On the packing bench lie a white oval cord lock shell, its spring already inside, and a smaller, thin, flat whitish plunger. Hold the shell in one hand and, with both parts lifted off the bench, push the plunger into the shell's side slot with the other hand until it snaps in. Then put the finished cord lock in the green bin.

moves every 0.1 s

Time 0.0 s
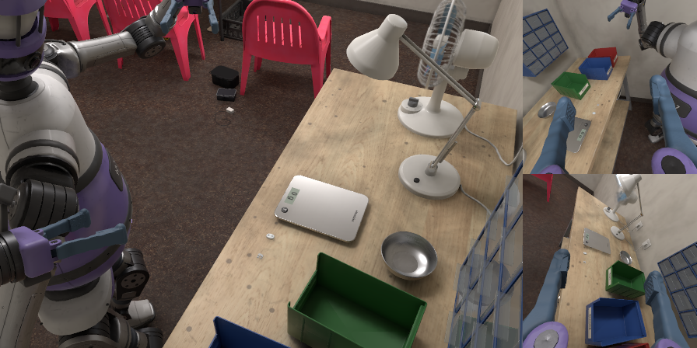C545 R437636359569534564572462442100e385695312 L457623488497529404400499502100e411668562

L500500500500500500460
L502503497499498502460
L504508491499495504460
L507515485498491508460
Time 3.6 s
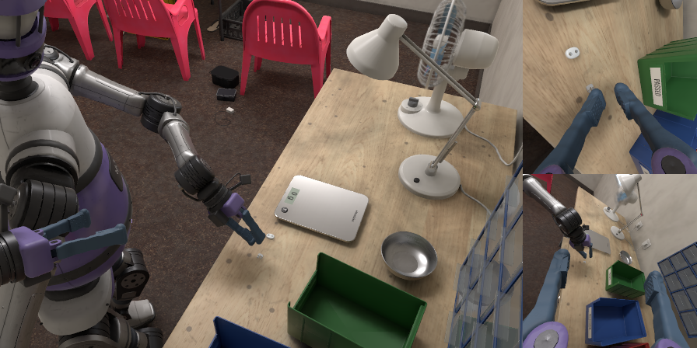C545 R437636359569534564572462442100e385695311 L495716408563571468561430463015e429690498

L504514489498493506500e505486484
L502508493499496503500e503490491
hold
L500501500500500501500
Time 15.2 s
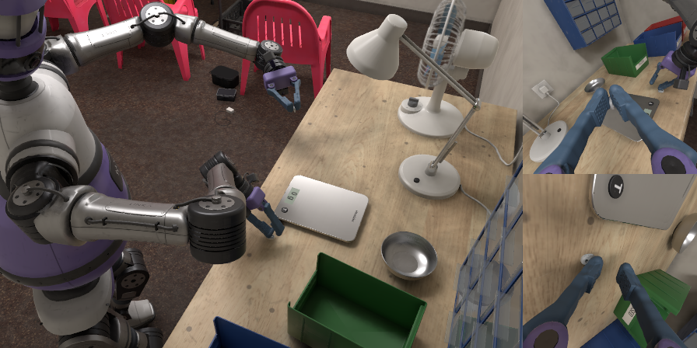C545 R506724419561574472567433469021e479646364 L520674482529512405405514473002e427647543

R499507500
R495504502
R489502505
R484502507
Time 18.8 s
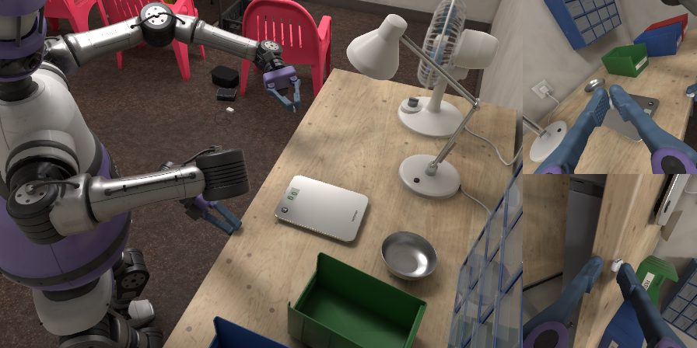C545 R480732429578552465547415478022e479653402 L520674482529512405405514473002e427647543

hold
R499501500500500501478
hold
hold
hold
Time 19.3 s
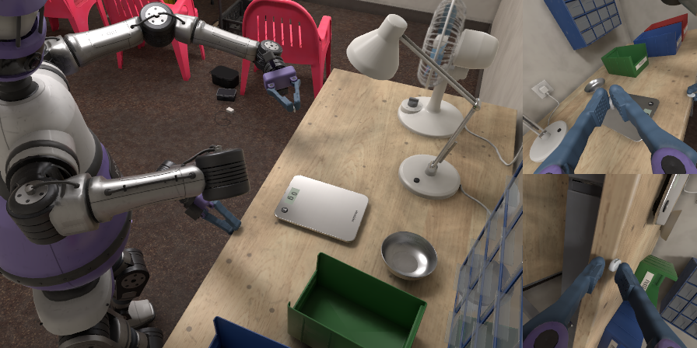C545 R481731429578551464546414478010e479652402 L520674482529512405405514473002e427647543

hold
hold
R497507501500500503500
hold
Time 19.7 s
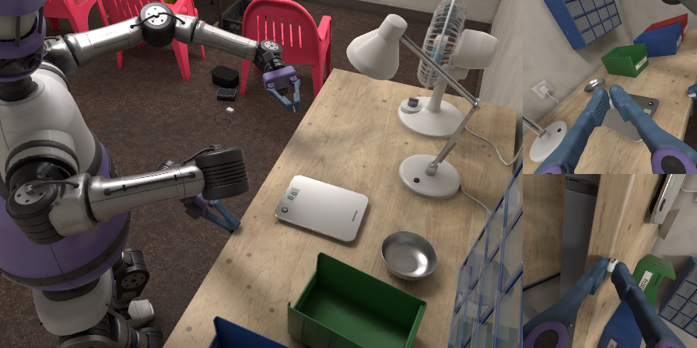C545 R481731429578551464546414477007e479652402 L520674482529512405405514473002e427647543

R497506501
R497504501
R496501501
R496497501
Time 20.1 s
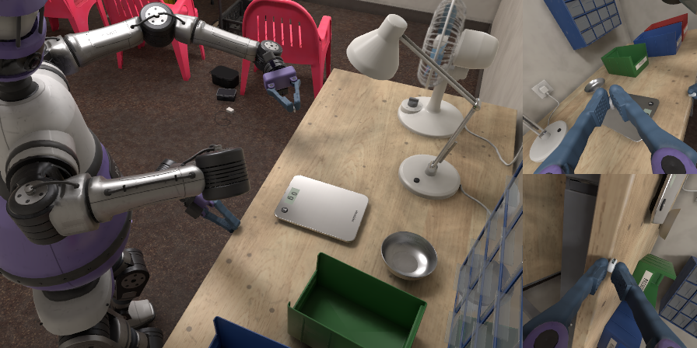C545 R480730429578552464547414477006e479652402 L520674482529512405405514473002e427647543

R496491501500499502500
R500484503502498502500
R503480506505496502500
R507482510508493503500
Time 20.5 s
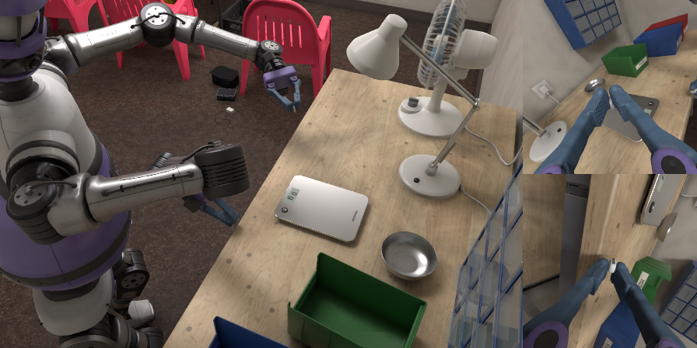C545 R480724431577556469550417476005e479646398 L520674482529512405405514473002e427647543

R510484513511491505500
R512485514513490506500
R512485515513489506500
R512486515513489505500e498482466
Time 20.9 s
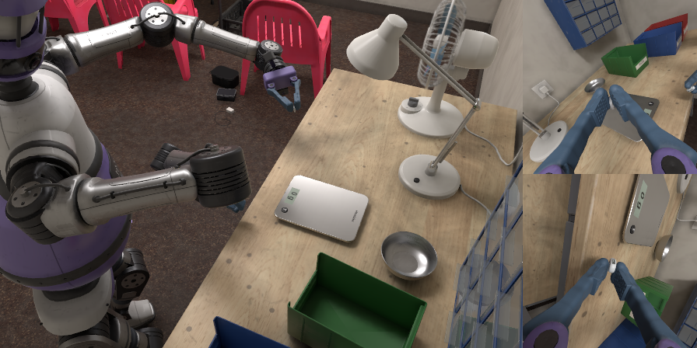C545 R485717437575566491561427470005e480637385 L520674482529512405405514473002e427647543

R512487514513489505500
R511488514513489506500
R511488514513489506500
R511488515513489506500
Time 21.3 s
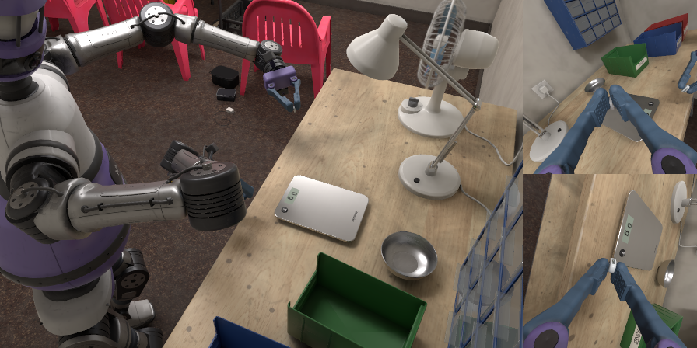C545 R490712443568571517572438467005e478633369 L520674482529512405405514473002e427647543

R511488515513489505500
R512489514513489505500
R511490514513489506500e492502472
R511490514513489506500
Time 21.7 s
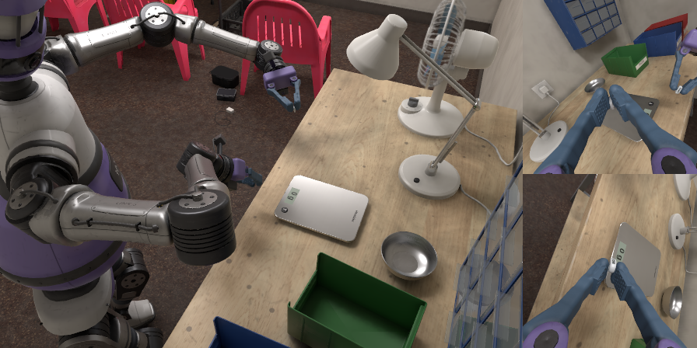C545 R495707449558571541582451469005e474634355 L520674482529512405405514473002e427647543

R511490514513489506500
R510490514513489506500
R510490514513489506500
R510490514513489506500e497513489
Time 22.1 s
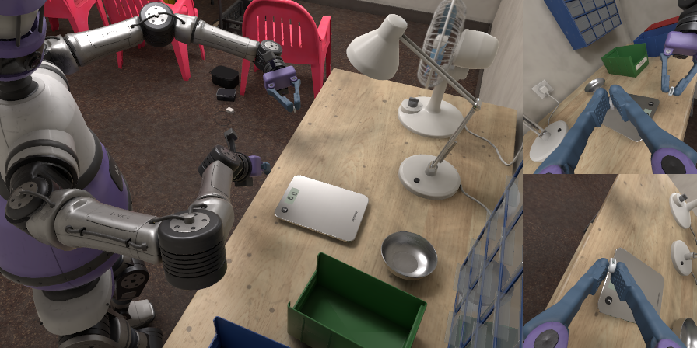C545 R500702456543565563590464476005e471636347 L520674482529512405405514473002e427647543

R510491514513490506500e498507492
R510492514513490505500
R510491515513489505500
R510490515513489506500
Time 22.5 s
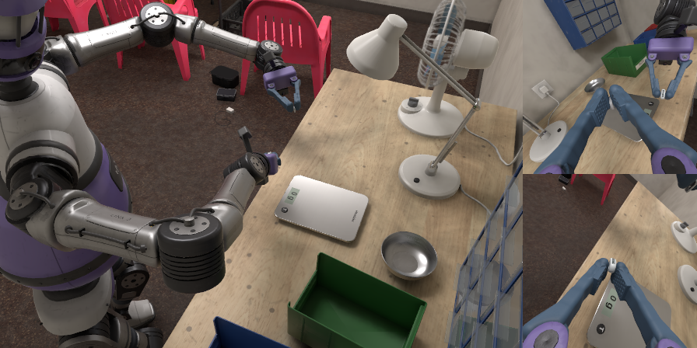C545 R504699462526553580596476485005e471635347 L520674482529512405405514473002e427647543

R511490514513490505500e503470530
R512490513513490505500e505489524
R510493512513489506500e508505519
R509494512513489506500e510515516
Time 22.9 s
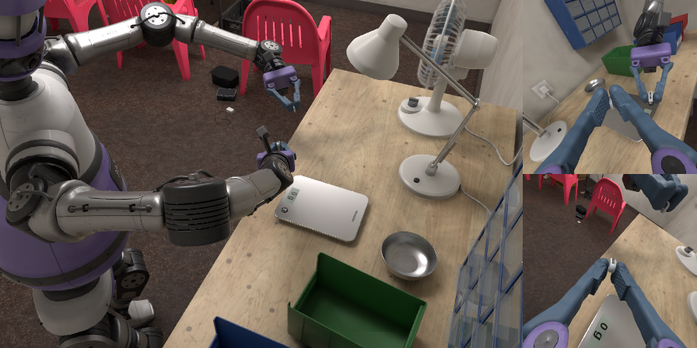C545 R509695467511540591599485495005e474628359 L520674482529512405405514473002e427647543

R509493514513489506500e511523514
R510493513513489506500e511528514
R510494512514490506500e510530516
R510495512514490506500e509529521
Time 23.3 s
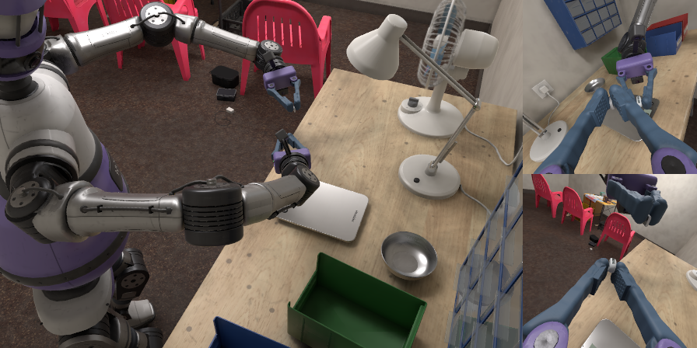C545 R514692473489518598599495512005e478639366 L520674482529512405405514473002e427647543

R510495512513489505500e508529526
R510496512513489505500
R510497513513490506500
R508494514511492505500
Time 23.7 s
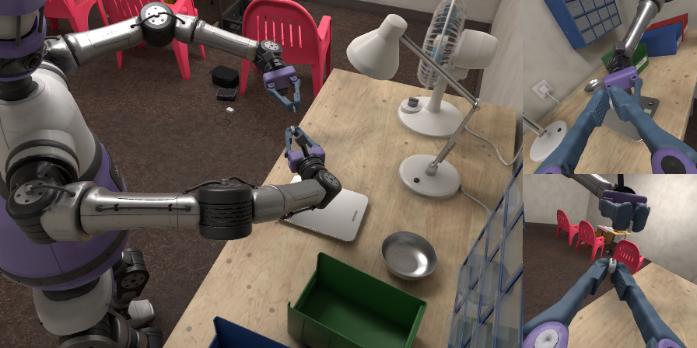C545 R519690479472498596596499528005e481653380 L520674482529512405405514473002e427647543

R505490515509494504500
R501487515506496502500
R497488513
R498492507
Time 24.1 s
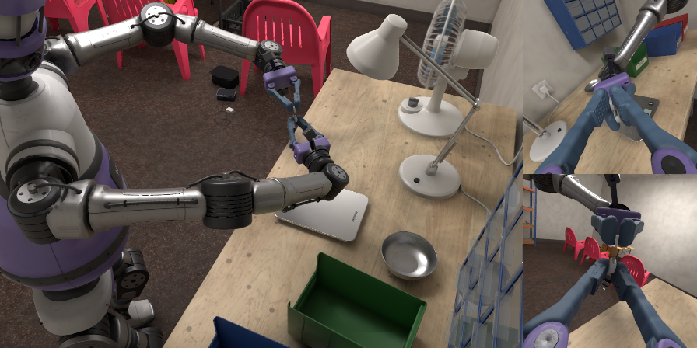C545 R519685485466488593594500534005e481658389 L520674482529512405405514473002e427647543

hold
hold
hold
hold
L501502499502499498500
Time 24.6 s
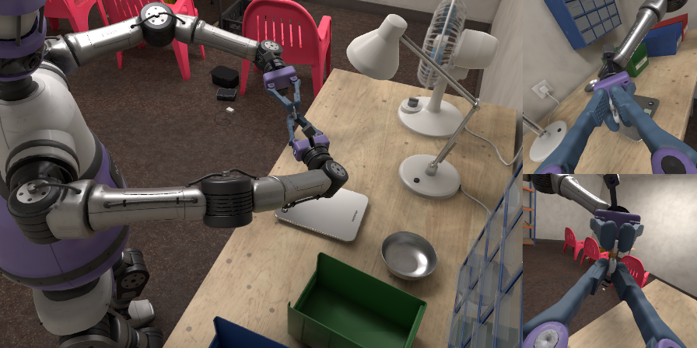C545 R519685486466488593594500534005e481657389 L520674482529512405405514473002e427647543

L502505499504498496500e499494500
L502505499504498496500e499494500
L501504499503498497500e500494500
L500504500
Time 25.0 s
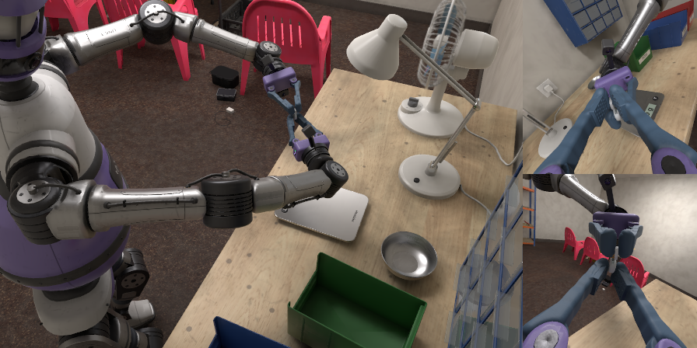C545 R519685486466488593594500534005e481657389 L521676481532515406407521471002e427645543

L500504501
L500503501
L499502500
L498502499
